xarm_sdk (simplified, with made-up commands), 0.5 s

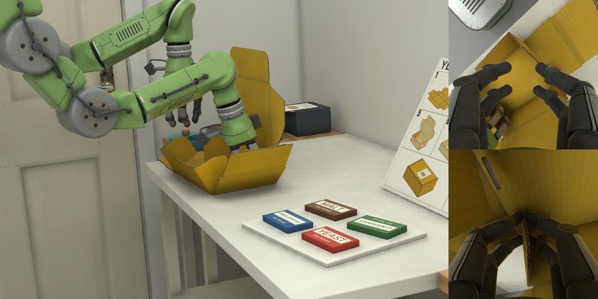R 572 -81 23, 27 2 -96, 20 98 8, 0, tips 18 -6 146, 18 8 146, -18 8 146, -18 -6 146. L 474 109 134, -1 -1 -100, 64 77 -2, 31, tips 19 23 146, 18 -24 146, -18 -24 146, -18 23 146. Base. Camera 10 -1593 467, 30 92 -23, 94 -33 -7
right.set_servo_cartesian([571.6, -81.5, 23.2, 175.3, 15.2, 167.1])
right.set_gripper_position(0)
right.move_thumb(18.5, -6.3, 146.0)
right.move_index(18.4, 7.7, 146.4)
right.move_middle(-18.4, 7.6, 146.5)
right.move_ring(-18.4, -6.4, 145.6)
left.set_servo_cartesian([474.0, 108.9, 134.0, -179.0, 0.0, 140.0])
left.set_gripper_position(210)
left.move_thumb(18.6, 23.4, 146.2)
left.move_index(18.4, -23.7, 146.5)
left.move_middle(-18.4, -23.9, 146.5)
left.move_ring(-18.4, 23.1, 146.2)
base.move(0.0, 0.0, 0.0)

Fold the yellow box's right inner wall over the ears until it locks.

right.set_servo_cartesian([570.7, -82.6, 14.5, 175.5, 14.4, 167.0])
right.move_thumb(18.7, 1.9, 142.5)
right.move_index(18.4, -4.5, 140.5)
right.move_middle(-18.4, -6.2, 140.6)
right.move_ring(-18.4, 0.8, 143.1)
left.set_servo_cartesian([517.3, 134.1, 118.7, -179.9, -0.4, 184.6])
left.move_thumb(18.6, 23.2, 146.0)
left.move_index(18.4, -24.2, 146.4)
left.move_middle(-18.4, -23.6, 146.4)
left.move_ring(-18.4, 23.3, 146.0)
